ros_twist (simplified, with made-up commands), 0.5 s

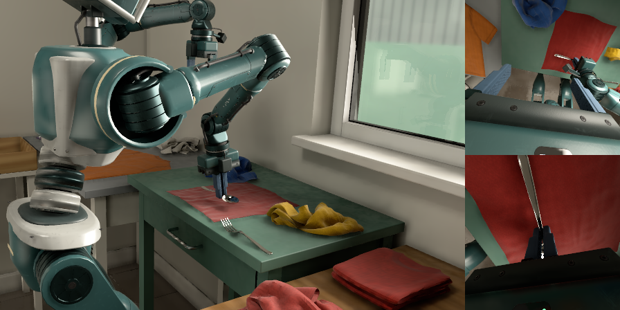R 394 9 850, 14 0 -99, 99 0 14, 5. L 423 189 1148, 0 0 -100, 0 -100 0, 110. Base. Camera -340 -1106 1291, 55 80 -24, 83 -56 4

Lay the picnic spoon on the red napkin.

right_twist: {linear: {x: -0.001, y: 0.000, z: -0.016}, angular: {x: 0.00, y: 0.00, z: 0.00}}
right_gripper: {position: 0.005}
left_twist: {linear: {x: 0.000, y: 0.000, z: 0.000}, angular: {x: 0.00, y: 0.00, z: 0.00}}
left_gripper: {position: 0.110}
cmd_vel: {linear: {x: 0.000, y: 0.000}, angular: {z: 0.000}}
